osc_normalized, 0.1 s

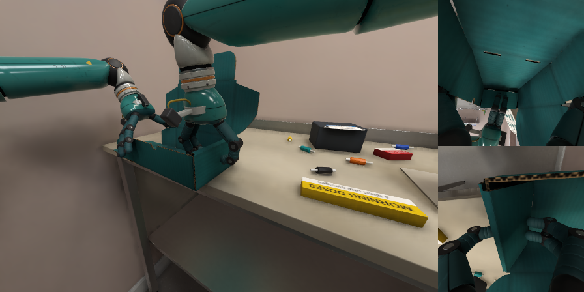R 454 155 31, 16 -8 -98, 22 97 -5, 45, tips 0 -31 129, 12 31 132, -12 30 131. L 491 331 39, -3 -60 -80, 100 -4 -1, 126, tips 0 101 126, 12 -100 130, -12 -97 133. Base. Head 22 19. Camera 190 34 162, 88 35 -32, 37 -93 0

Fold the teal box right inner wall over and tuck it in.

[0.000, 0.000, 0.000, 0.000, 0.000, 0.000, 0.37, 0.000, 0.032, 0.002, 0.000, 0.023, 0.007, 0.000, -0.027, 0.002, 0.000, 0.000, 0.000, 0.000, 0.000, 0.000, -1.00, 0.000, 0.000, 0.000, 0.000, 0.000, 0.000, 0.000, 0.000, 0.000, 0.000, 0.000, 0.000, 0.000, 0.000]
